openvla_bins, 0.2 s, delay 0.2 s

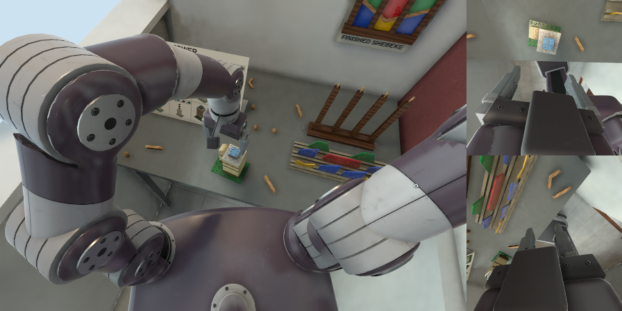R 415 92 585, 1 46 89, 47 78 -41, 43. L -18 -38 615, 1 47 88, 90 38 -21, 94. Base. Camera 784, 0 -47 -88

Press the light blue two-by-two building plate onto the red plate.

done
